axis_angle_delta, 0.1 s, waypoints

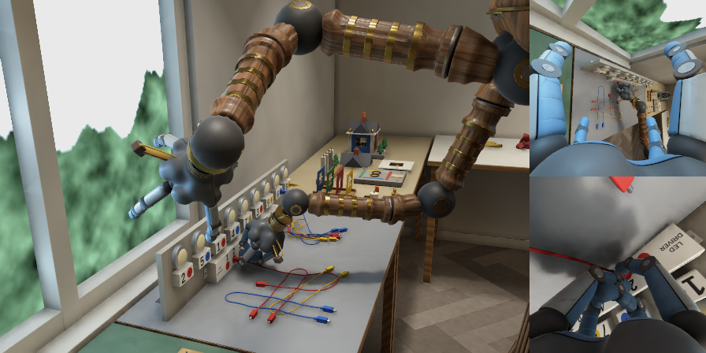R 816 -35 30, 64 0 -77, 77 0 64, 0, tips 0 19 150, 10 -3 172, 0 -24 110, -11 -3 172. L 704 455 439, 61 -61 -51, 56 -13 82, 195, tips 0 110 179, 110 0 179, 0 -110 179, -110 0 179. Base. Camera 186 1275 747, 37 -88 -29, -93 -38 -3

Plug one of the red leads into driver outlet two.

right position: 0.2 0.0 0.0; rotation: -0.19 -0.98 -0.10 1.0; thumb: 0.0 0.4 -0.3; index: 1.2 0.2 -0.1; middle: 0.0 -0.2 0.4; ring: -1.1 0.1 -0.1
left position: 0.0 0.0 0.0; rotation: 0.28 -0.02 -0.96 0.1
base: 0.1 0.0 0.0
